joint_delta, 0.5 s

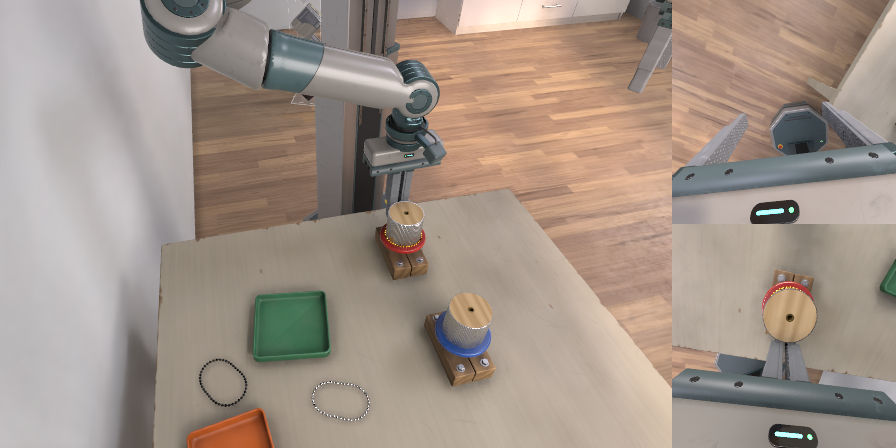R joints 14 73 -52 128 -128 74 -96, 338 -402 73, 0 0 -100, -50 -87 0, 5. L joints 84 25 -90 105 -96 89 -100, 566 67 275, 0 0 -100, 0 -100 0, 128. Torso joints 874. Base. Camera 695 -947 665, -49 52 -70, 72 69 1

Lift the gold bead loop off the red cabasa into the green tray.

R533538527556555539513501 L500502500503499500501500 B500500500
